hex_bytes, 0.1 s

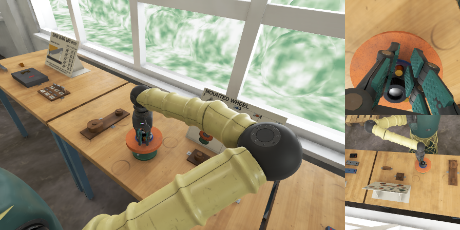R -97 619 609, 0 100 0, -100 0 -4, 20. Base. Camera 760, 3 61 79, 100 -5 0

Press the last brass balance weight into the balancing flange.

7FF803812800800800D19800800800
